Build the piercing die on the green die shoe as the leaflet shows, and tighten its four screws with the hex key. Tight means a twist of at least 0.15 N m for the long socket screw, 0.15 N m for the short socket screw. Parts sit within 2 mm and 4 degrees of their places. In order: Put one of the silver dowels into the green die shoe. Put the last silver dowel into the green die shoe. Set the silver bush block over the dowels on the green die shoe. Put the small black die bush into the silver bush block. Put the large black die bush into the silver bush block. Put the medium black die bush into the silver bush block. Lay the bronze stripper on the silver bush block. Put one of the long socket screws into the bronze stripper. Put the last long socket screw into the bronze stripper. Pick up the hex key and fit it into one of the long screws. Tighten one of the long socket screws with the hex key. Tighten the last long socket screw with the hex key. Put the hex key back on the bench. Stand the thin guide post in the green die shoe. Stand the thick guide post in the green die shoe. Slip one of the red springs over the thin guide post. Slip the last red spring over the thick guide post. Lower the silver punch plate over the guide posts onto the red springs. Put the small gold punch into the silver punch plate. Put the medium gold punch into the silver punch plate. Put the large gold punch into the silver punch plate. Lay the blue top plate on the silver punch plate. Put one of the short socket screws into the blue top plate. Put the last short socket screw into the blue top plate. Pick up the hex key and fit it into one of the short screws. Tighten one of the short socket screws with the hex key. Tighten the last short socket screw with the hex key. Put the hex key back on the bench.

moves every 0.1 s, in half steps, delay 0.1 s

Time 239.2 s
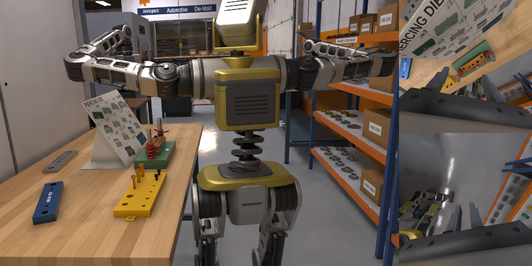C514 R617550577500600500590500543018e656512518 L424528561507599492577499564075e401502502

L435492492498462498500e498492472
L435494492500462500500e499494476
L437496491500462500500e500494480
L441498493498462498500e500496482
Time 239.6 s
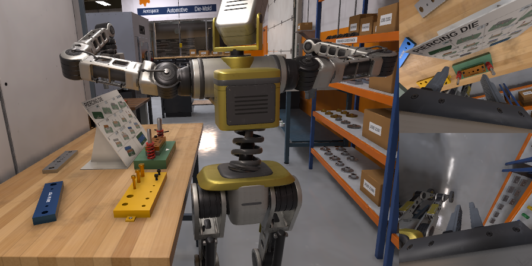C514 R617550576500600500590500543018e656512518 L410527559510599494556499583075e401501496

L443500494498462498500e500498490
L441502495498464500500e500500490
L441504495500464500500
L443506494500462498500
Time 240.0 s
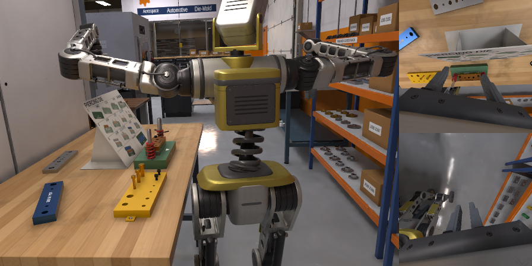C514 R617550577500600500590500543018e656512518 L397527558513599496530500595075e400501494

L443510494500462498500
L444512496500462498500
L446514496500462498500e497516505
L446518496500462500500e497518505
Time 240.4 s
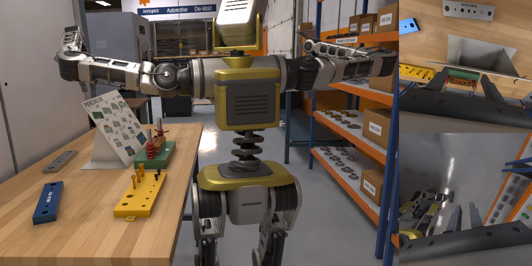C514 R617550576500600500590500543018e656512518 L385529557516599500502500600075e400503495

L448522495500462500500e498516500
L450522497502464498500e498510502
L450526497500464498500
L452530498500462500500
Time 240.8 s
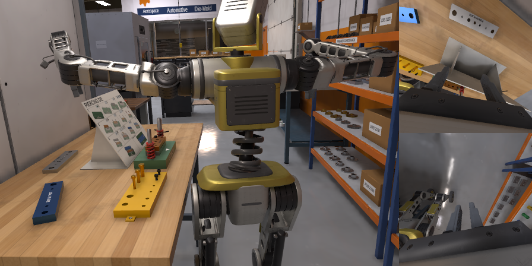C514 R617550576500600500590500543018e656512518 L374535556517598505474500596075e400506495

L454534498500462500500
L456536497502462498500
L458538497502462498500
L461544498502462500500
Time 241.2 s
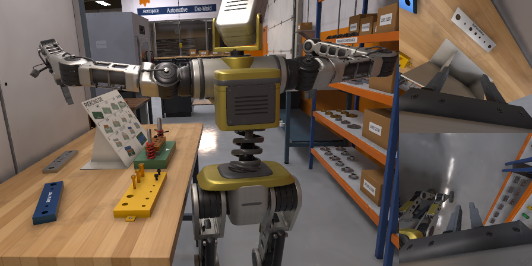C514 R617550577500600500590500543018e656512518 L364542555516598510447500585075e399507496

L463548498502462500500
L465550498502464500500
L467552497502464500500
L471554498502462500500
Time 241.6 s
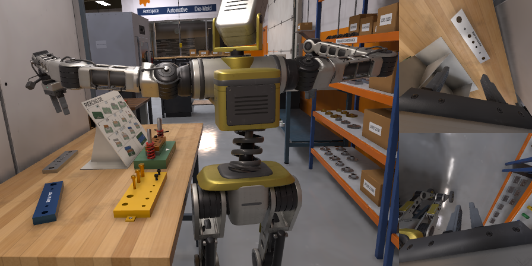C514 R617550577500600500590500543018e656512518 L357553555514598515426500567075e399510495

L475556499502462500500
L479560498502462500500
L481564498502462500500
L483566498504462499500
